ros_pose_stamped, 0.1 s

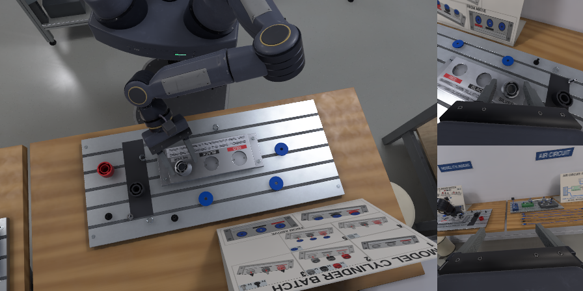R 237 -497 274, 91 30 -30, 31 -95 -2, 110. L 542 117 62, 56 43 -71, 58 -81 -3, 58. Base. Camera 759 202 876, -32 1 -95, -10 99 4
right_pose: {position: {x: 0.2370, y: -0.4975, z: 0.2742}, orientation: {x: -0.796, y: -0.122, z: -0.585, w: 0.100}}
right_gripper: {position: 0.1100}
left_pose: {position: {x: 0.5419, y: 0.1173, z: 0.0617}, orientation: {x: -0.882, y: -0.278, z: -0.358, w: 0.132}}
left_gripper: {position: 0.0577}
base: {forward: 0.0000, left: 0.0000, turn_left: 0.000}

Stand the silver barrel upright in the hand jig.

right_pose: {position: {x: 0.2372, y: -0.4978, z: 0.2739}, orientation: {x: -0.796, y: -0.122, z: -0.585, w: 0.099}}
left_pose: {position: {x: 0.5430, y: 0.1127, z: 0.0604}, orientation: {x: -0.881, y: -0.237, z: -0.364, w: 0.187}}
left_gripper: {position: 0.0547}
